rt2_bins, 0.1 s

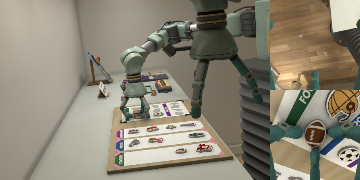R 490 -403 838, 0 0 -100, -98 22 0, 47, tips 0 -31 132, 28 16 133, -26 15 132. L 531 274 1057, 0 0 -100, 0 -100 0, 142, tips 0 82 147, 71 -41 147, -71 -41 147. Base. Camera 893 867 1251, -29 -93 -22, -94 32 -11

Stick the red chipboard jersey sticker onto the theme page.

0 122 129 128 128 128 128 171 128 128 128 128 128 128 127 129 128 128 128 128 128 128 128 0 128 128 128 128 128 128 128 128 128 128 128 128
